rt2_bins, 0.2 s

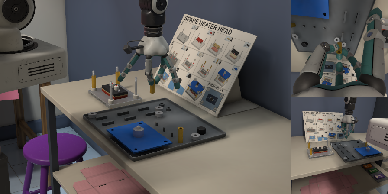R 535 -30 134, 0 -1 -100, 86 50 -1, 10, tips 0 -13 146, 100 -33 140, 7 10 146, -8 11 147, -89 -29 145. Base. Camera -484 -1125 645, 63 69 -36, 74 -67 1

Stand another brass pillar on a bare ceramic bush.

0 140 162 138 128 128 128 255 128 128 128 128 128 128 128 129 128 128 128 128 128 128 128 128 128 128
